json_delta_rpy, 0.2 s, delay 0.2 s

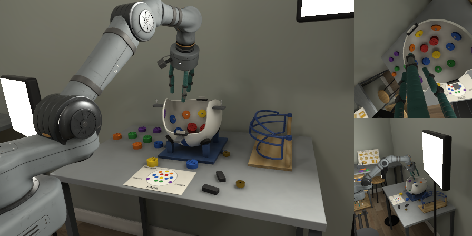R 761 -98 232, 41 28 -87, 11 -96 -26, 61. Base. Camera -196 -488 437, 88 38 -29, 38 -92 -7

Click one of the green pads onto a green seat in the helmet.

{"arm": {"position": {"x": 0.3, "y": 41.8, "z": -0.4}, "rotation": {"roll": 4.2, "pitch": 2.2, "yaw": -5.2}}}
